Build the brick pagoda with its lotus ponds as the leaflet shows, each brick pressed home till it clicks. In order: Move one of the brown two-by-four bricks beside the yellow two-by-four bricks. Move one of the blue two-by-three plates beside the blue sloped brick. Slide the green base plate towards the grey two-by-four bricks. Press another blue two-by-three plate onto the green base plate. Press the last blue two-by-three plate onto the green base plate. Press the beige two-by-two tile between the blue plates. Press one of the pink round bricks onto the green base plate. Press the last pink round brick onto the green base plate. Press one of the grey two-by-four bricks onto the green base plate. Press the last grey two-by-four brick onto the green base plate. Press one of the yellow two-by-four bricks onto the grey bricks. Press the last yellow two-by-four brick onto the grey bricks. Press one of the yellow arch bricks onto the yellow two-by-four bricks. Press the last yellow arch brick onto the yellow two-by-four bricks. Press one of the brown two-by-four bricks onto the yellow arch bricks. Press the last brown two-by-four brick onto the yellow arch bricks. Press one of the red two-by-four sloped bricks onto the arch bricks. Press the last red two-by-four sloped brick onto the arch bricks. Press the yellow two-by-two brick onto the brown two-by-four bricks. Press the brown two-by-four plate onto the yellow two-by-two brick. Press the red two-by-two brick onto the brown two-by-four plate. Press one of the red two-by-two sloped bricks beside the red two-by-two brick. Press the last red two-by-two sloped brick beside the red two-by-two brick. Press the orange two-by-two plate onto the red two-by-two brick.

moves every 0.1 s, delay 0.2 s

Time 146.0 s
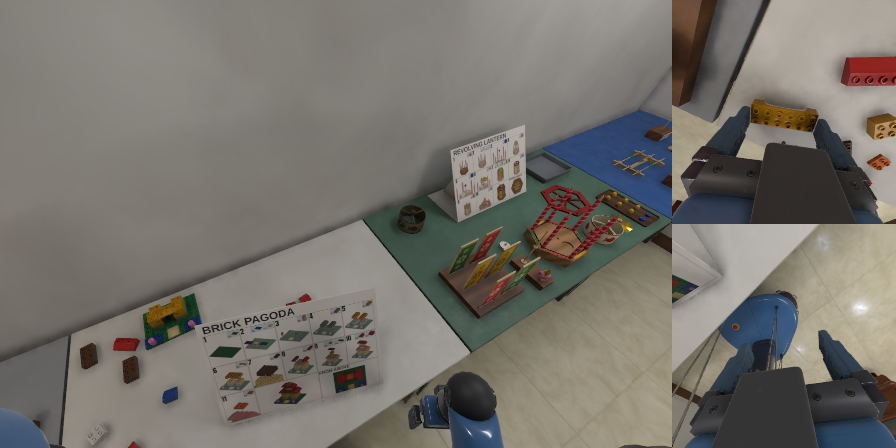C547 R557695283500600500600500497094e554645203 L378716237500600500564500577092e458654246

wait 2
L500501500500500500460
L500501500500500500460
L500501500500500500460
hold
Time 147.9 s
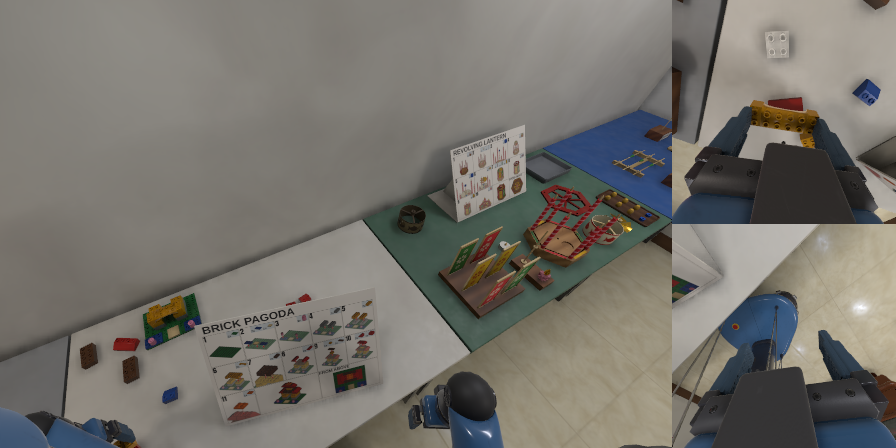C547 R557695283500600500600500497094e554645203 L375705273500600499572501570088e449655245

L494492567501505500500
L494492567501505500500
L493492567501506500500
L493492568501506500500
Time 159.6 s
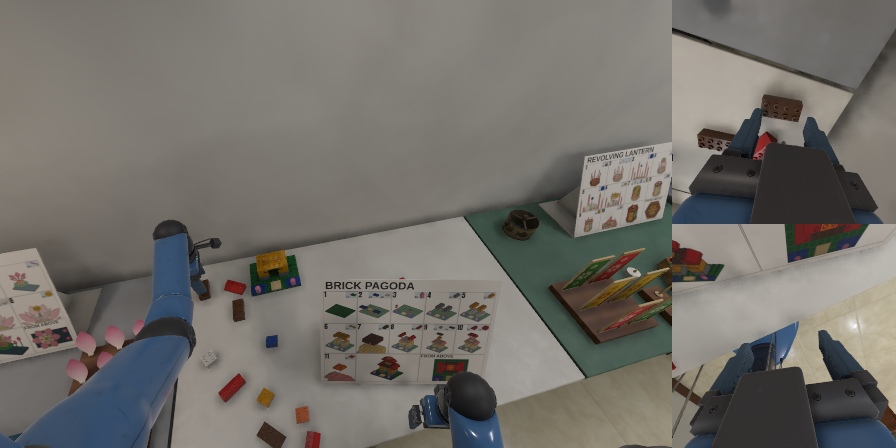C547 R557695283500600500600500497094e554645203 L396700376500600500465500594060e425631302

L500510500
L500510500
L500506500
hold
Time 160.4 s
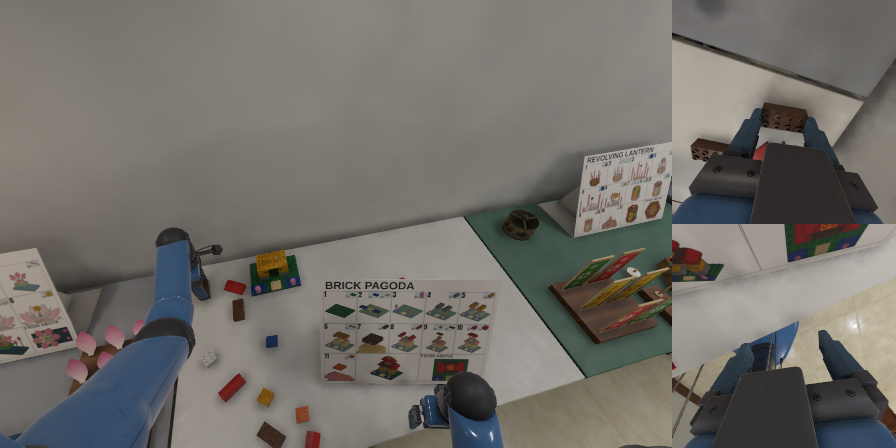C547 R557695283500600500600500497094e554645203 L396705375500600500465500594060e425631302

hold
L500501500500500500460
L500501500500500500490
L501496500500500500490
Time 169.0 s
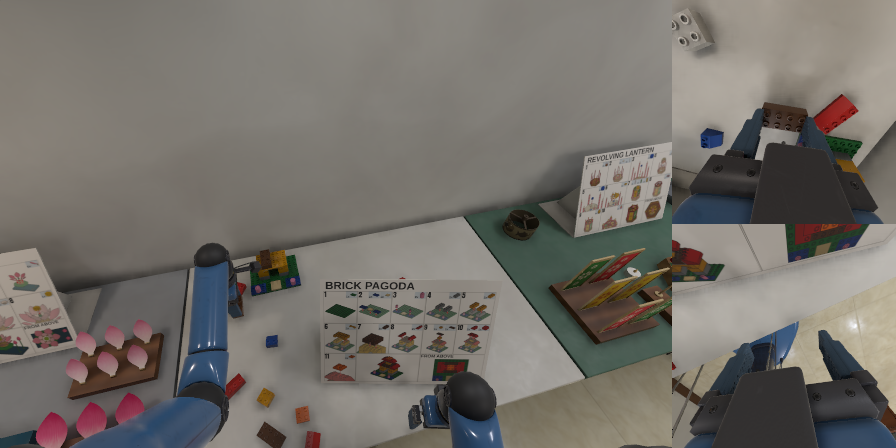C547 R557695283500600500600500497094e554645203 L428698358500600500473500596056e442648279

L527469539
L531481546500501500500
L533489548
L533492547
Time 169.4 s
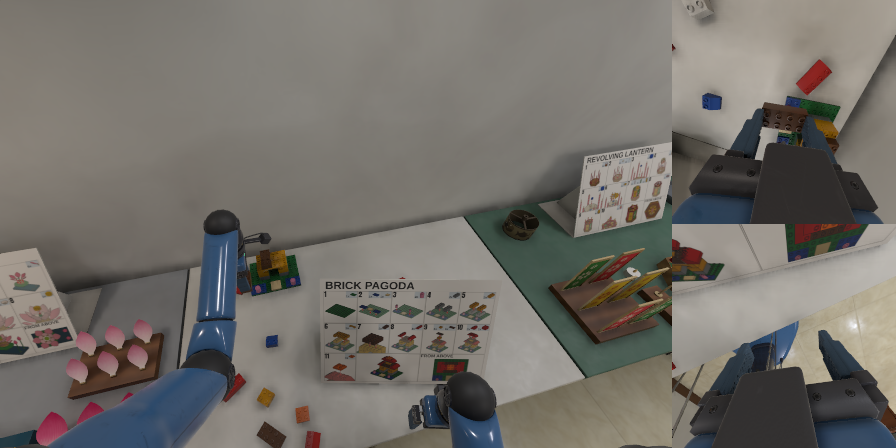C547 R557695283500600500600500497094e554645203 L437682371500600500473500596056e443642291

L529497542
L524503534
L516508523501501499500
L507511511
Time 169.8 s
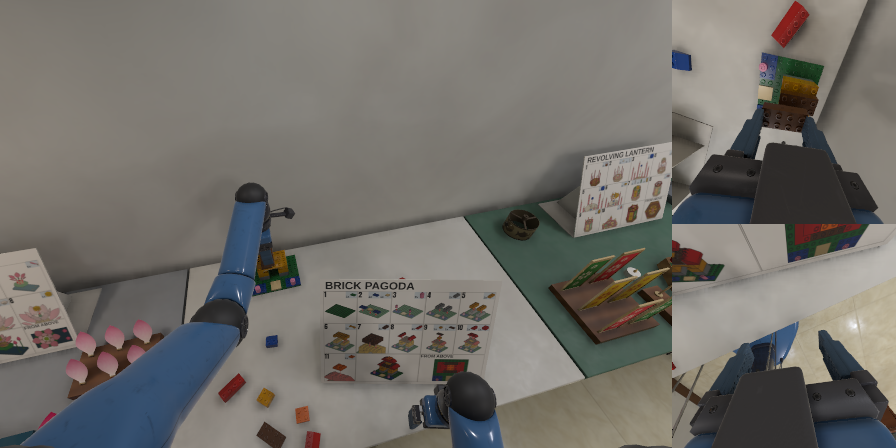C547 R557695283500600500600500497094e554645203 L451680391499600499474500597056e449628310

L502510504
hold
hold
hold
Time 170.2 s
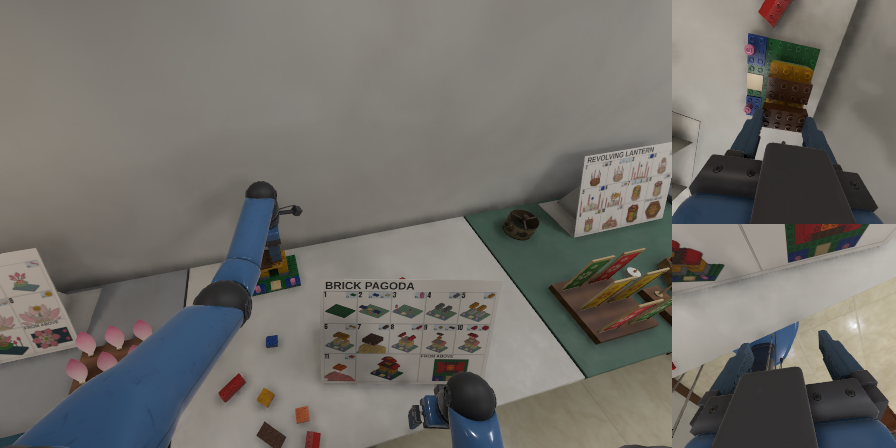C547 R557695283500600500600500497094e554645203 L454684395500600500475500597056e451621316

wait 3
L500500500
hold
L500500500
hold
L500501500
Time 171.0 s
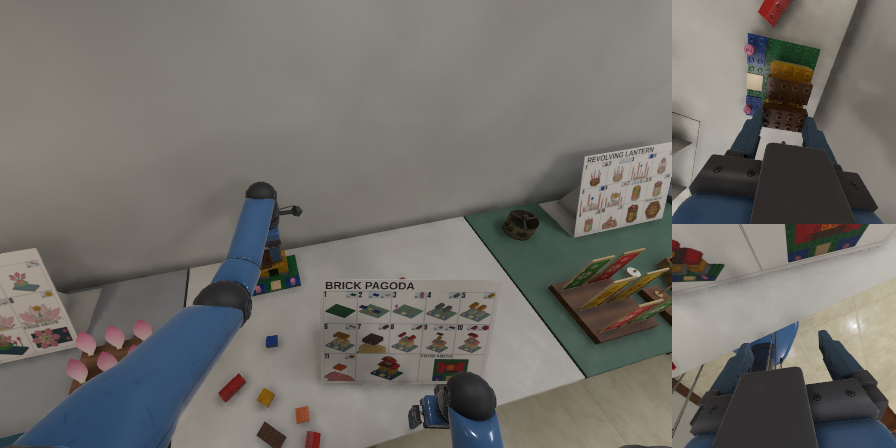C547 R557695283500600500600500497094e554645203 L454684395500600500475500597056e451621316

L499504500
L498507500
L497508499
L498508499
L499506500
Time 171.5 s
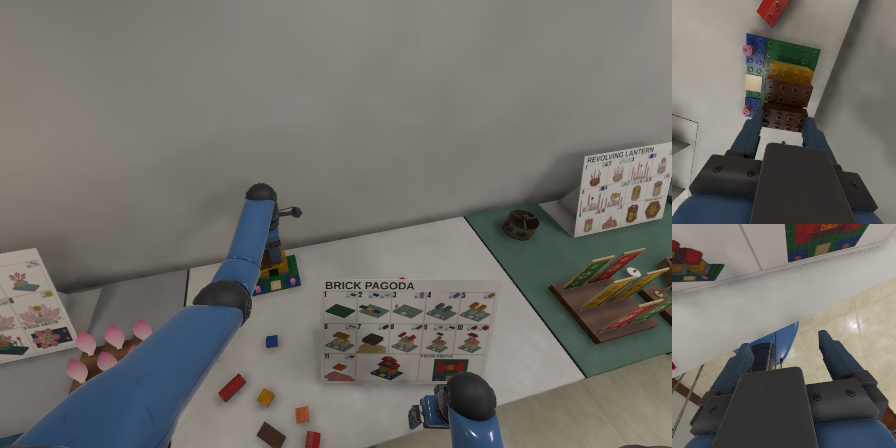C547 R557695283500600500600500497094e554645203 L454686396500600500475500597056e450621316

L500506500
L500511500
L500517500
L500518500
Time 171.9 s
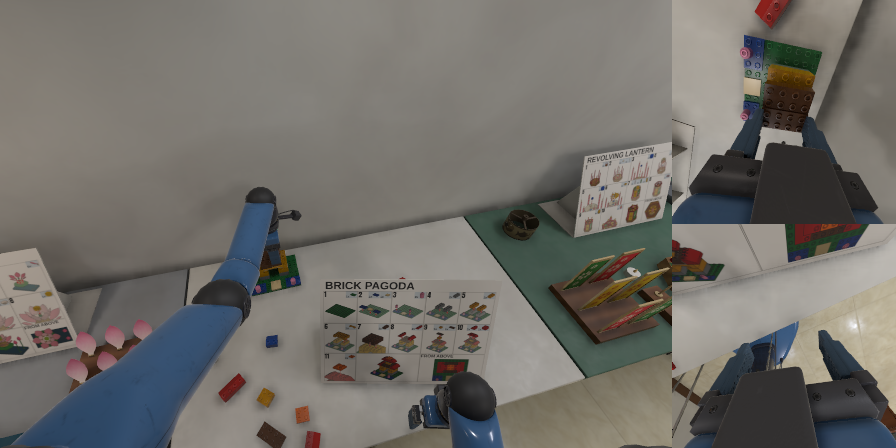C547 R557695283500600500600500497094e554645203 L453688396500600500475500597056e450621316

hold
L500508500
L500502499
L500500499
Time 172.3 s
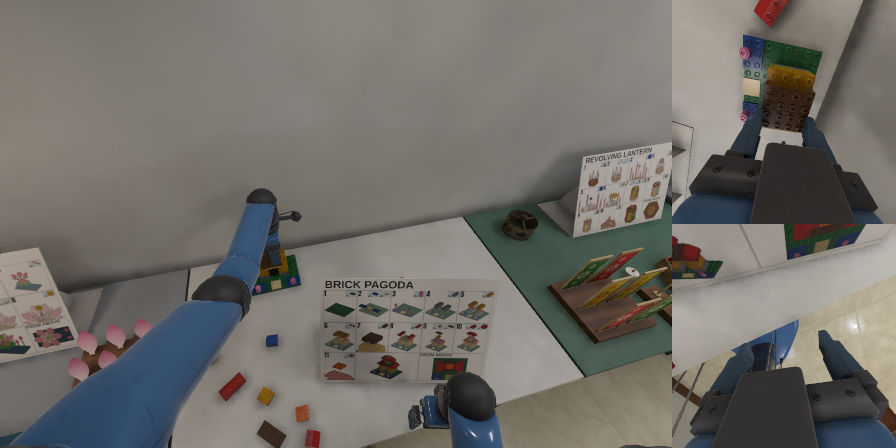C547 R557695284500600501600500497094e553645205 L453689397500600500475500597056e450619319

hold
L500500499
hold
hold
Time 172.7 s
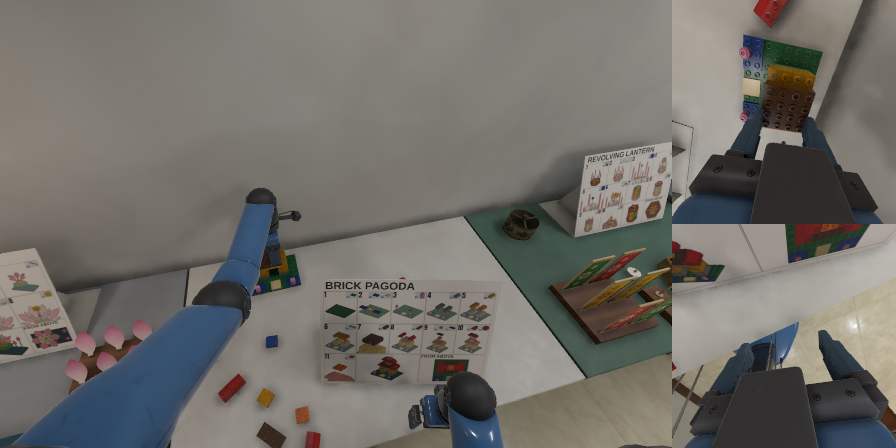C547 R557695283500600500600500497094e554645203 L453689395500600500475500597056e450621315

L500500500500500500510
L500500500500500500504
hold
hold
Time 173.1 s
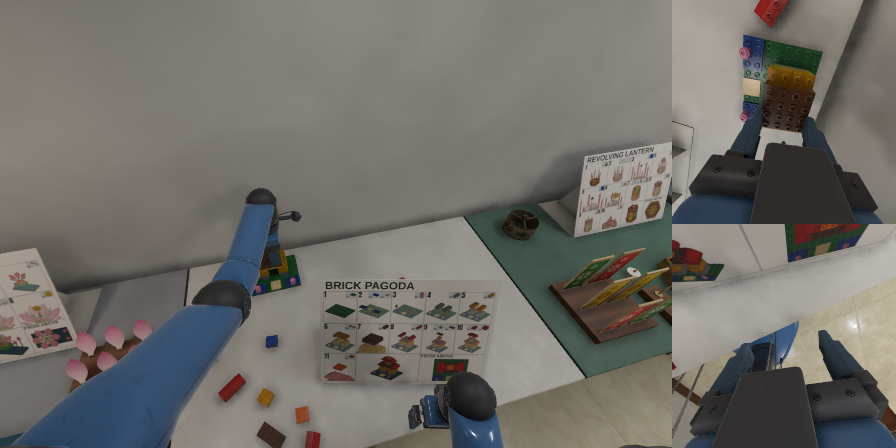C547 R557695283500600500600500497094e554645203 L453689395500600500475500597056e450621316

L500499500
L500492499
L499486496500501500500
L497485483499506500500
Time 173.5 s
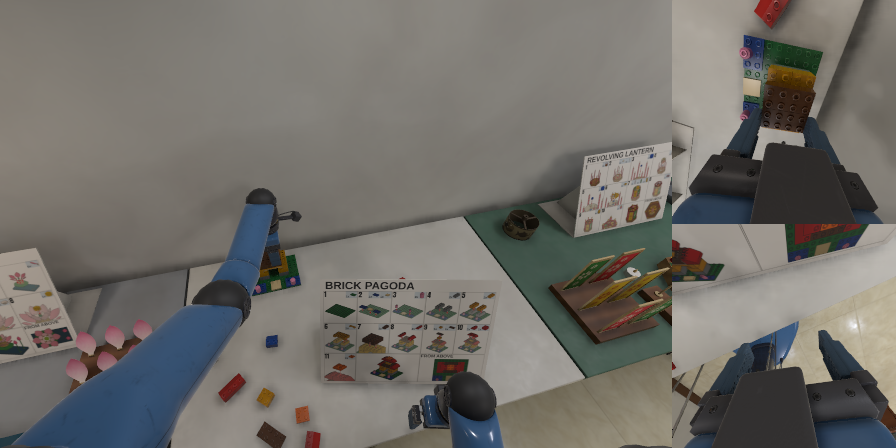C547 R557695283500600500600500497094e554645203 L453689395500600500475500597060e450621316

L494488467499510500500
L491497452500514500500
L489506442500518500500
L489511437500519500500
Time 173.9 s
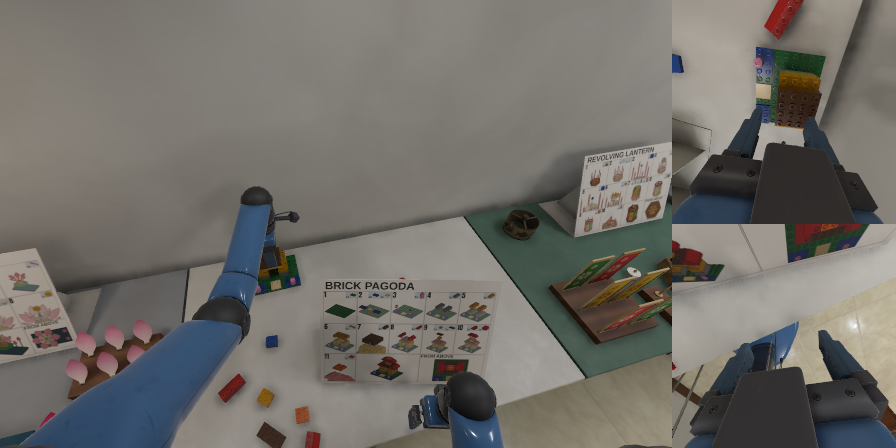C547 R557695283500600500600500497094e554645203 L452683388500600500483500599060e449629308

L489513435499520500500
L488513436499520500500
L488512436499519500500
L488512436499519501500
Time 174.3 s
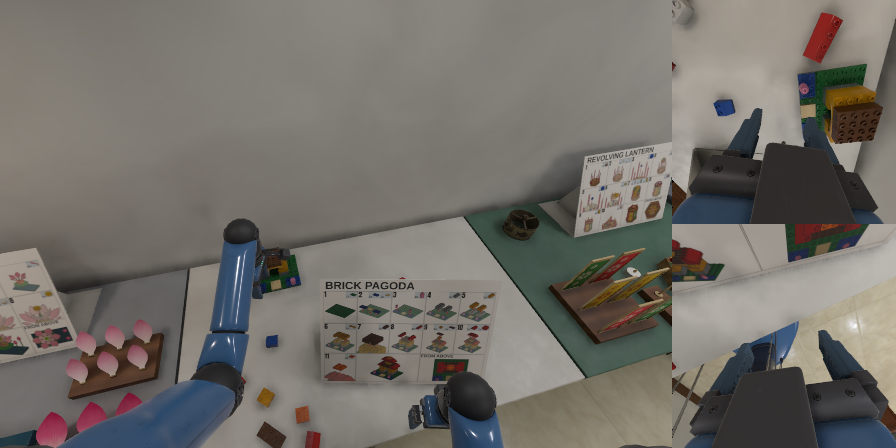C547 R557695283500600500600500497094e554645203 L447687361500600501511499599060e447647283

L489512436499520501500
L489512437499520500500
L488512437500519500500
L489511444500517500500
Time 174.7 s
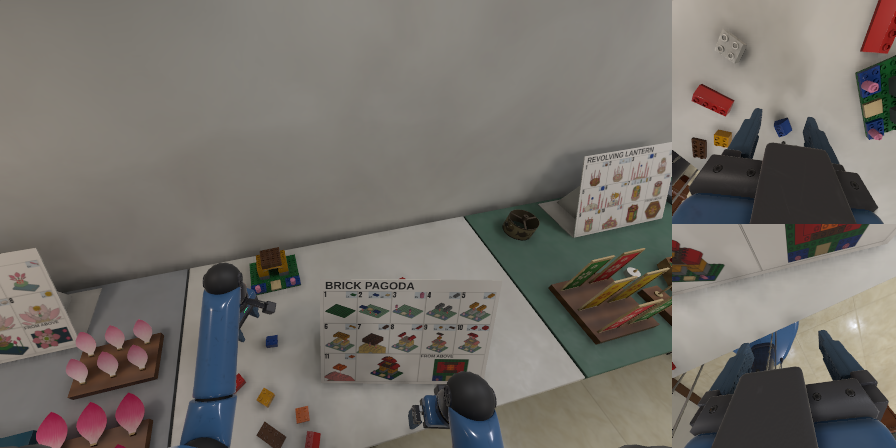C547 R557695283500600500600500497094e554645203 L442692333500600500540500592060e447654256

L492510454499514500500
L495509468499510500500
L497509482499506501500
L498506492
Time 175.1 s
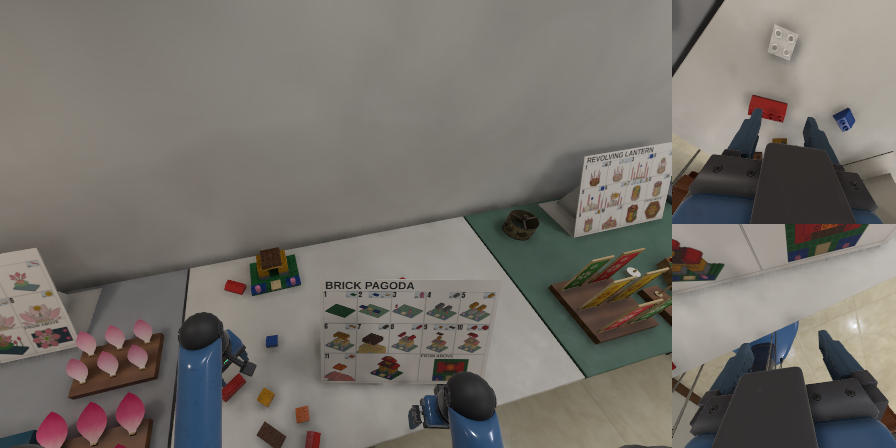C547 R557695283500600500600500497094e554645203 L437697309500600500562499578060e450654232

hold
L500500500500500500500
hold
L500500499
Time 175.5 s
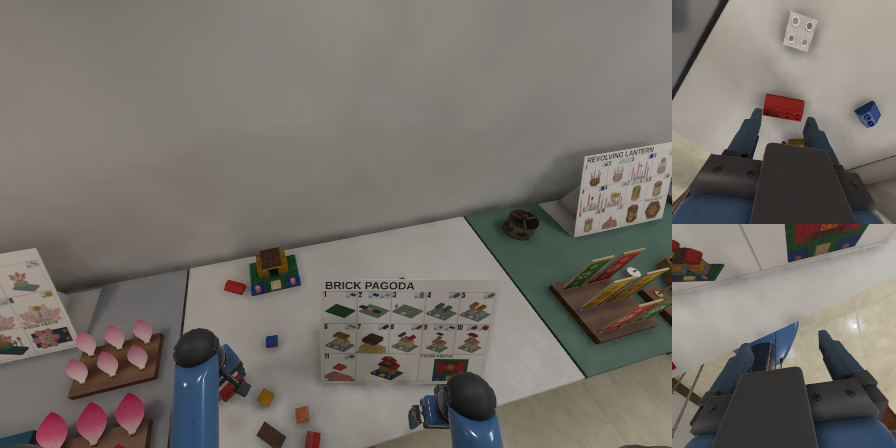C547 R557695283500600500600500497094e554645203 L436699304500600500567500575060e451653226

L500505499
L500512499
L500515500500501500500
L500513500
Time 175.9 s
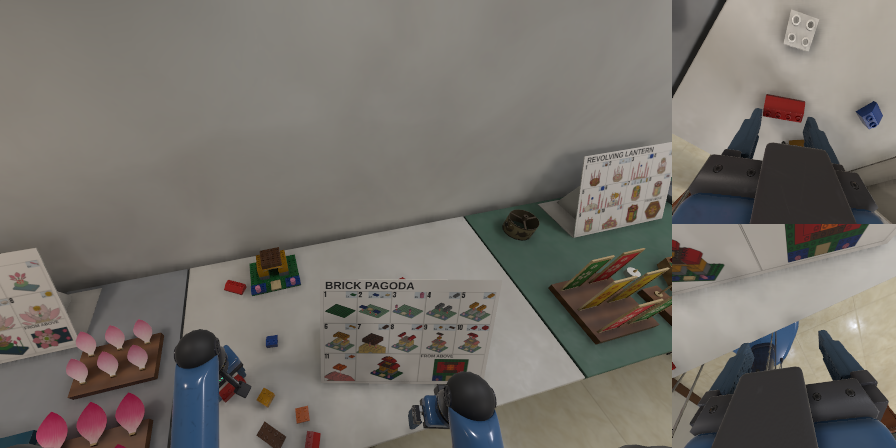C547 R557695283500600500600500497094e554645203 L436701304500600500567500574060e451653226

L500508500
hold
hold
hold
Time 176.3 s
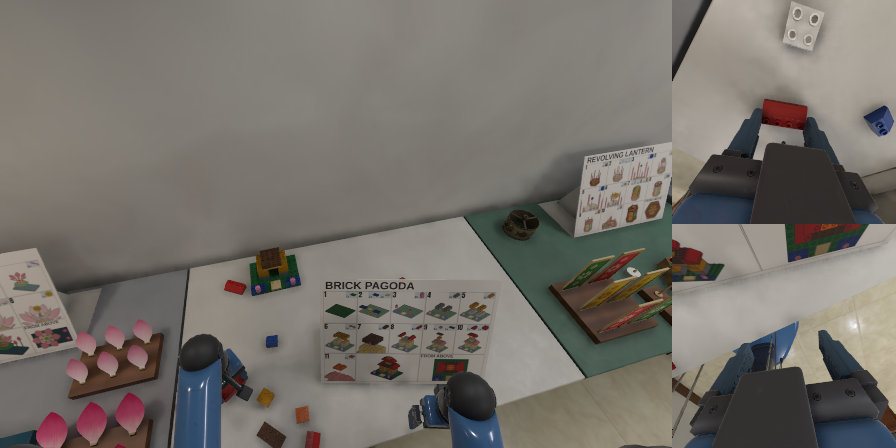C547 R557695283500600500600500497094e554645203 L436705304500600500567500574060e451653226

L500502500500500500460
L500502500500500500460
L500502500500500500460
L500502500500500500490
L500500500500500500490
L500493501500500500490
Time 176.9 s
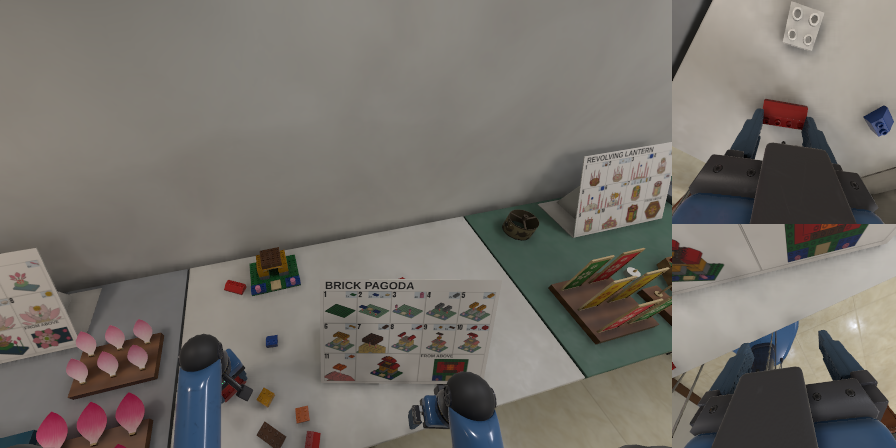C547 R557695283500600500600500497094e554645203 L436705304500600500567500574056e451653226

L501483506500504500500
L505472519500513500500
L509469533500522500500
L512475547499530500500
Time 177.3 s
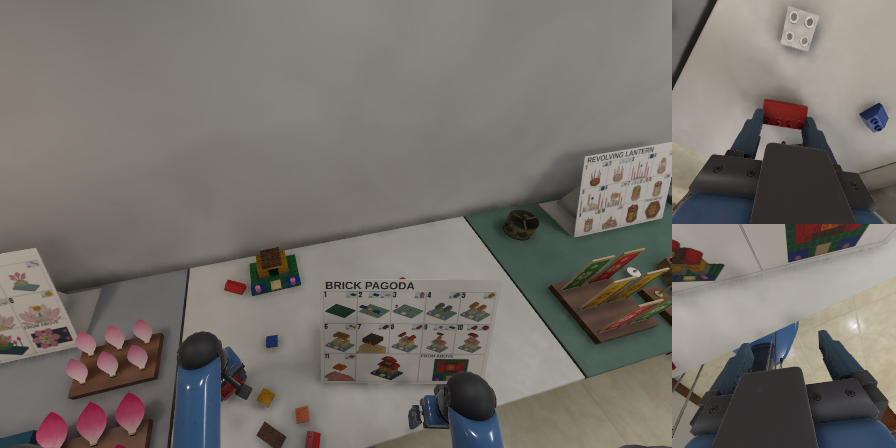C547 R557695283500600500600500497094e554645203 L436702305500600500569500572056e451653227

L514482555499535499500
L514487558500537499500
L514489558501538500500
L515490558501539500500
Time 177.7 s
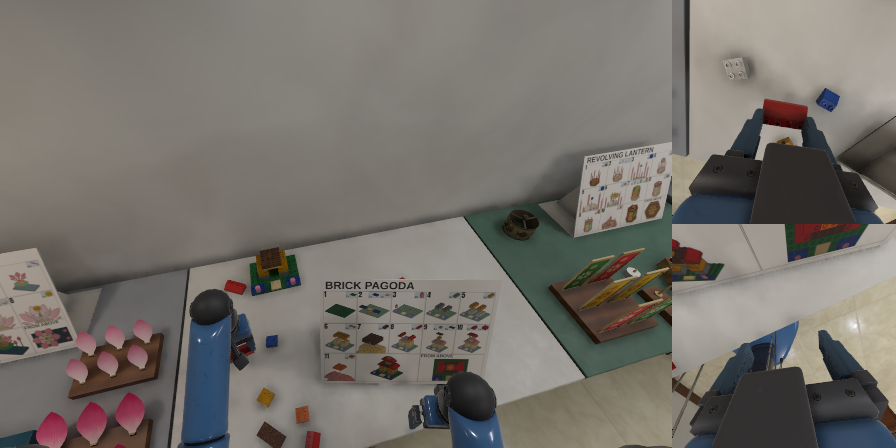C547 R557695283500600500600500497094e554645203 L441691324500600499593500536056e447655248

L516490558500538500500
L515490558500538500500
L515490558501539500500
L515490558501539499500
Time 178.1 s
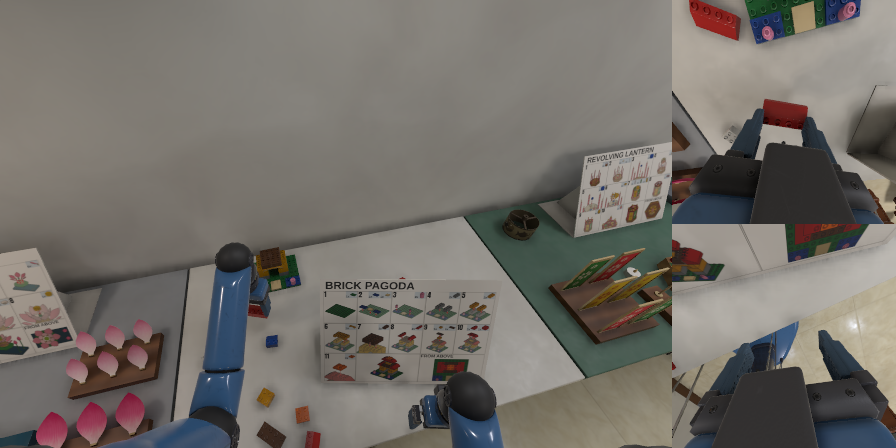C547 R557695283500600500600500497094e554645203 L448686350500600499598500478056e448650274

L515490558501538499500
L514490557501537500500
L513493553501535500500
L511499545501530500500
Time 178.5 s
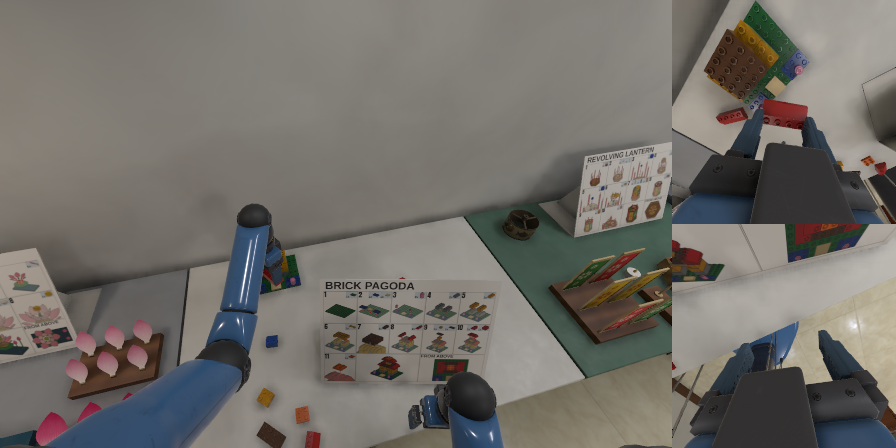C547 R557695283500600500600500497094e554645203 L455682376500600499568499427056e451638298

L508505533501522500500
L504509518501512500500
L501510507501504500500
L500507501501501500500
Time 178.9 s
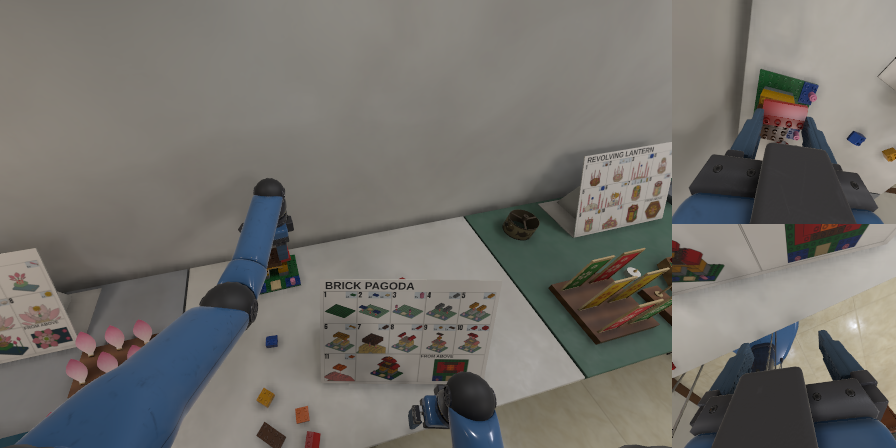C547 R557695283500600500600500497094e554645203 L460681395500600499529499404056e454620316

hold
hold
L498504500
L497508500
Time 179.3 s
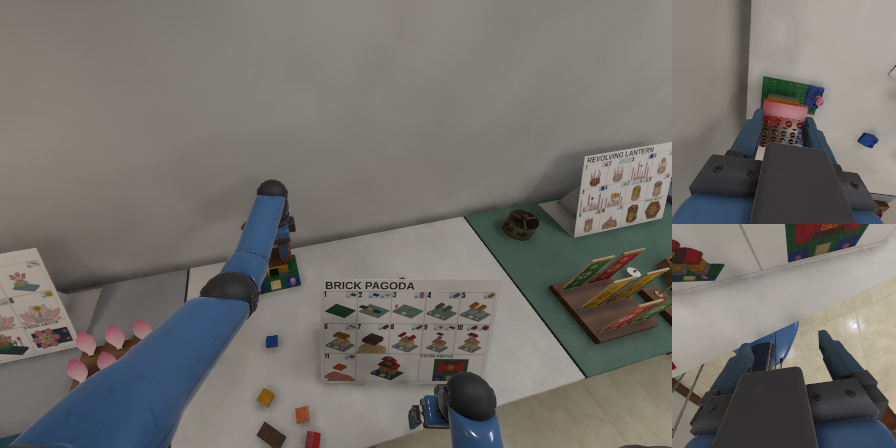C547 R557695283500600500600500497094e554645203 L461684397500600500525500403056e454618318

L497508500
L498508500
L499506500
L500506499
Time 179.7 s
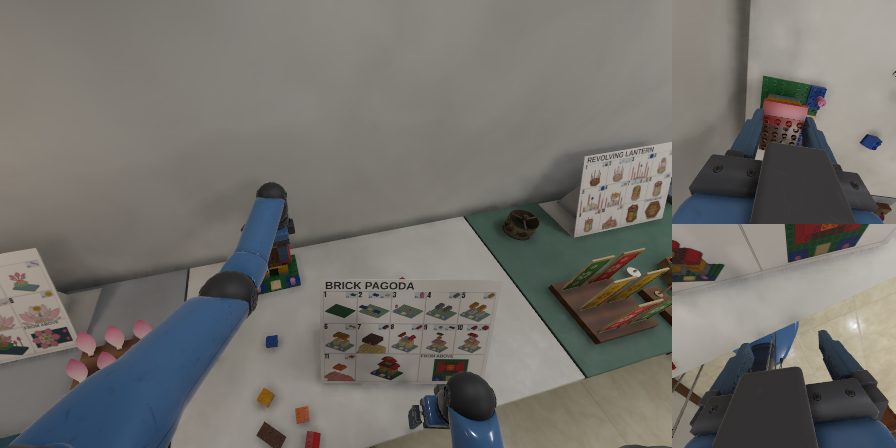C547 R557695283500600500600500497094e554645203 L460687397500600500525500403056e454618318

L500510500
L500514500
L500513500500500499500
L500511500
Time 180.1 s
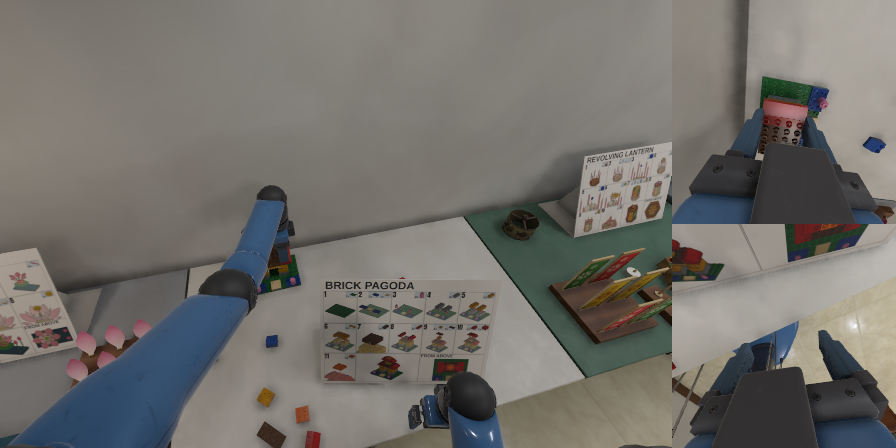C547 R557695283500600500600500497094e554645204 L459689398500600500525500403056e453616320

L500506500
L500501500
L500500500
L500500499
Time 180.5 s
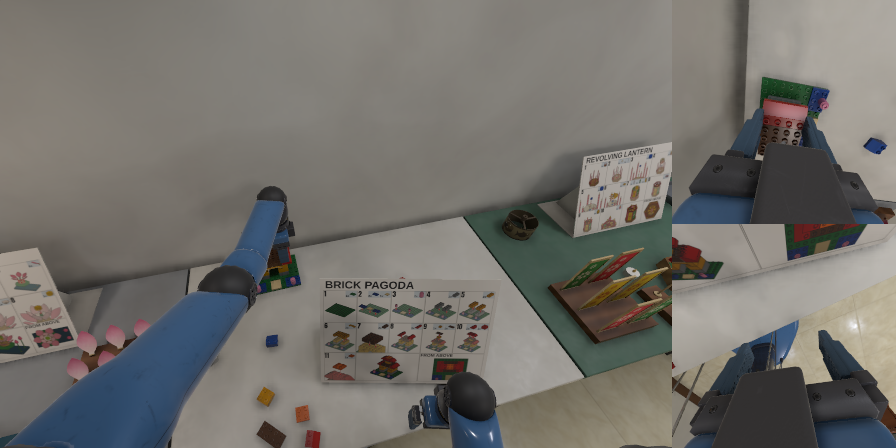C547 R557695283500600500600500497094e554645204 L459689398500600500525500403056e453616320

hold
hold
hold
hold
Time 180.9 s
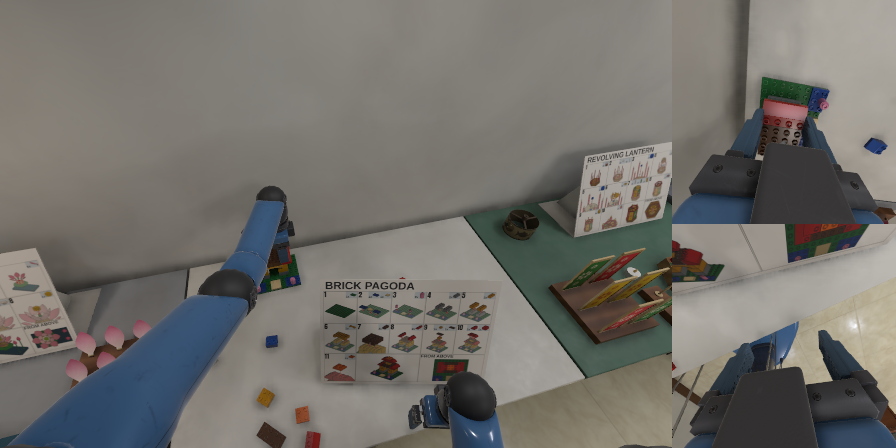C547 R557695283500600500600500497094e554645203 L459689397500600500525500403056e453617319

L500500500500500500510
L500500500500500500505
hold
hold
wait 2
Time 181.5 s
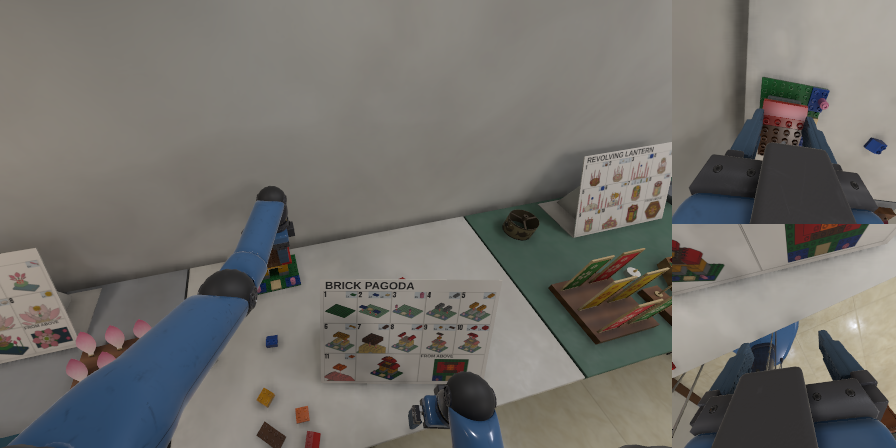C547 R557695283500600500600500497094e554645203 L460689397500600500525500403061e453617319

L499495499
L498487499500499500500
L489484495500492500500
L474486487500480500500
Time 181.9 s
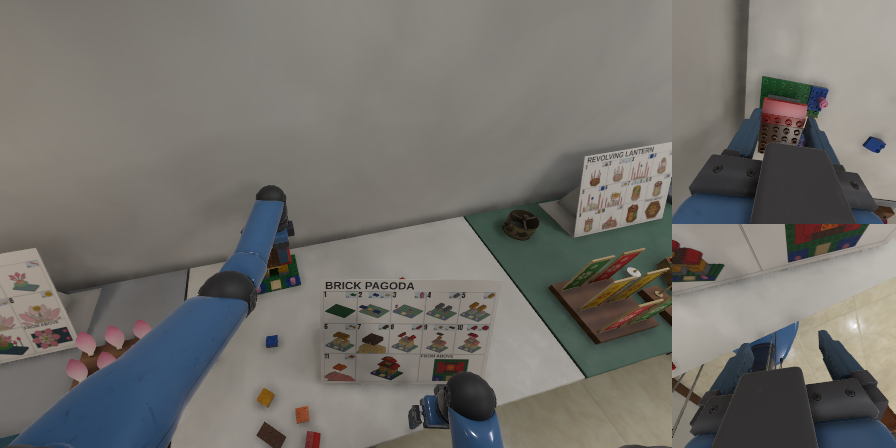C547 R557695283500600500600500497094e554645203 L459688397500600500525500403061e453618318

L460495480500470500500
L451504475500462500500
L446512473500458500500
L446517474499459500500
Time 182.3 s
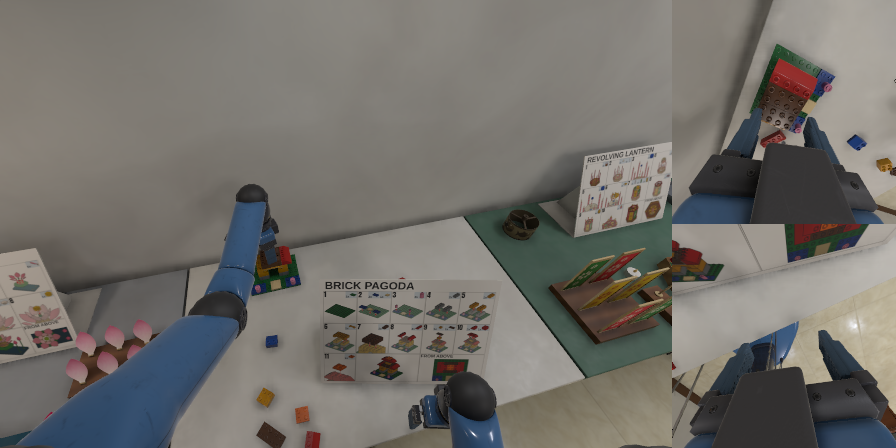C547 R557695283500600500600500497094e554645203 L446683391500600500557500418061e448625312

L454522478499465500500
L466527483500474500500
L479526489500484500500
L491519495500492500500
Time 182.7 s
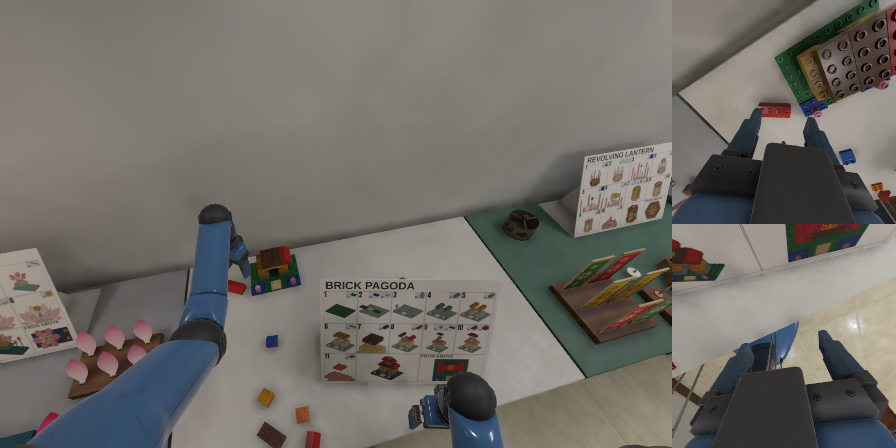C547 R557695283500600500600500497094e554645203 L424692380500600500593500463061e439634303

L498511499
L499504500
hold
hold
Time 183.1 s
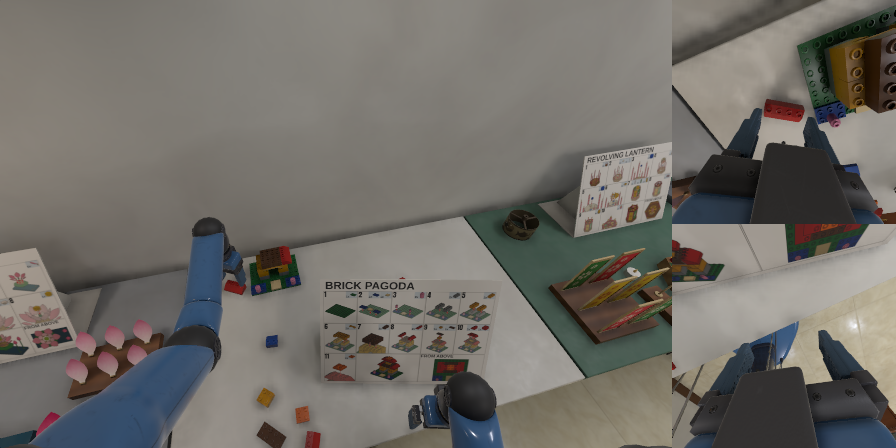C547 R557695283500600500600500497094e554645203 L420699378501600500596499473061e436635300

hold
L501507500
L501514500
L501514500
L501511500
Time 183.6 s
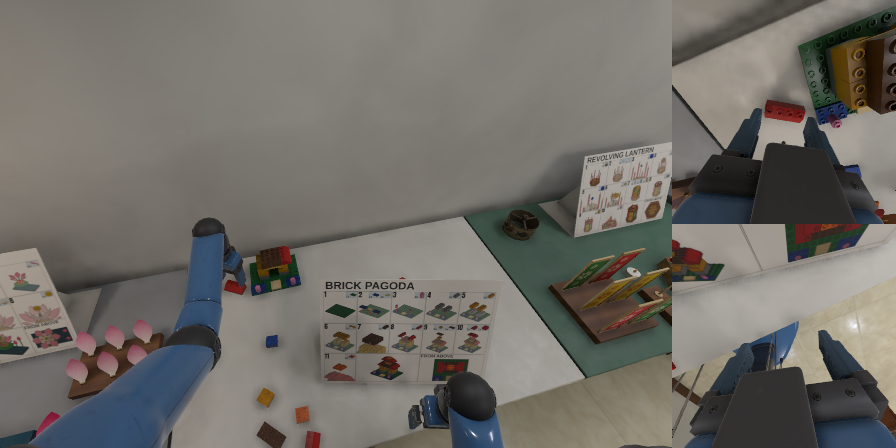C547 R557695283500600500600500497094e554645203 L420701378500600500596500473061e436635301

L500506500
hold
hold
hold
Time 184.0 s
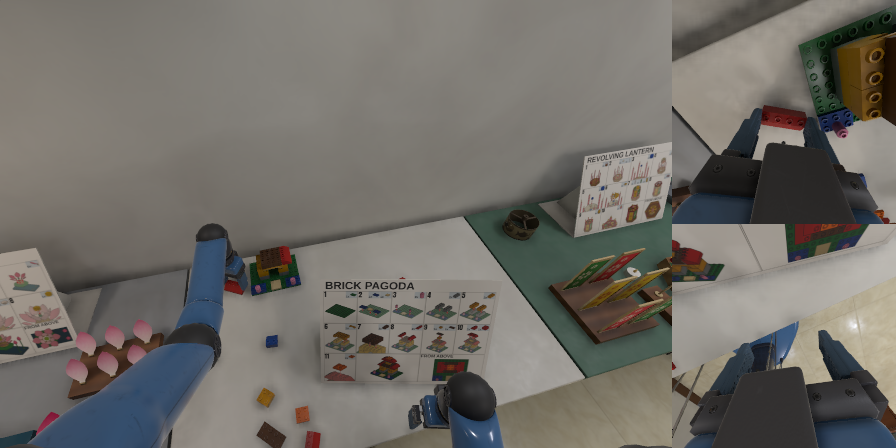C547 R557695283500600500600500497094e554645203 L421705379500600500596500473061e436635301

L500502500500500500460
L500502500500500500460
L500502499500500500460
hold
L500502500500500500460
L500502500500500500490
L500497500500500500490
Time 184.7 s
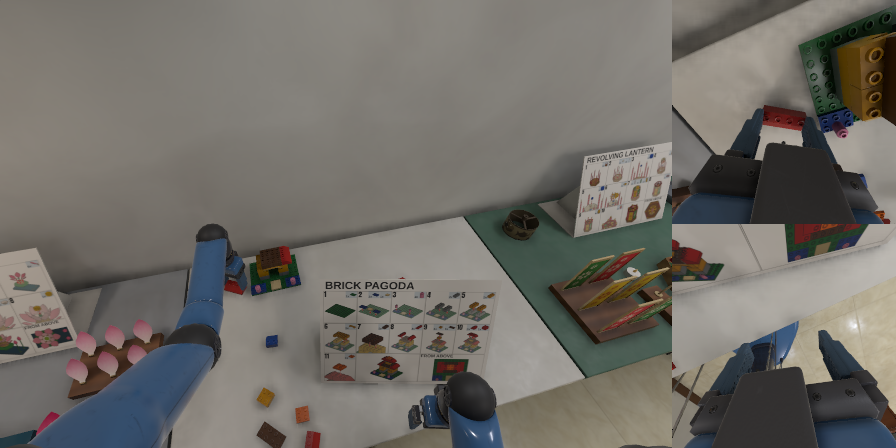C547 R557695283500600500600500497094e554645203 L421705379500600500596500473056e436635301

L500489500500500500490
L503475503500505500500
L508460505499514500500
L514456510500524500500
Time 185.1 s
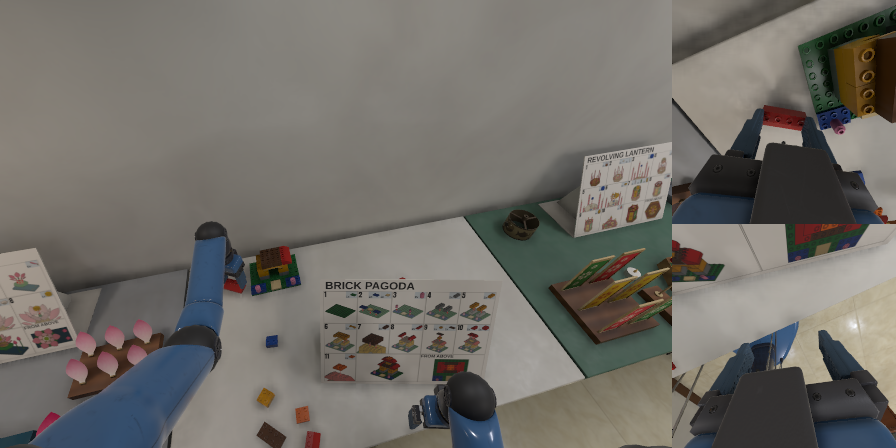C547 R557695283500600500600500497094e554645203 L421702378500600500596500472056e437635300

L520464515500533500500
L523474518500539500500
L524483518500541500500
L521490517500537500500
